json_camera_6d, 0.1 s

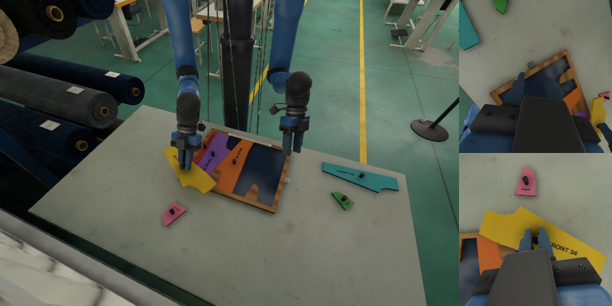R -160 48 751, -12 93 34, -96 -20 21, 15. L 220 -9 735, 1 94 34, -84 19 -51, 42. Base. Camera 684, -1 -65 -76
{"right": {"position": [-0.160, 0.048, 0.751], "rotation": [-0.269, 0.296, -0.916, -0.955, -0.204, 0.215], "gripper": 0.015}, "left": {"position": [0.220, -0.009, 0.735], "rotation": [0.544, 0.279, -0.791, -0.839, 0.189, -0.511], "gripper": 0.042}, "base": [0.000, 0.000, 0.000]}

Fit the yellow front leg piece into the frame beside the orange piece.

{"right": {"position": [-0.139, 0.045, 0.753], "rotation": [-0.138, 0.319, -0.938, -0.989, -0.087, 0.116], "gripper": 0.000}, "left": {"position": [0.220, -0.010, 0.735], "rotation": [0.545, 0.279, -0.791, -0.839, 0.189, -0.511], "gripper": 0.042}, "base": [0.000, 0.000, 0.000]}
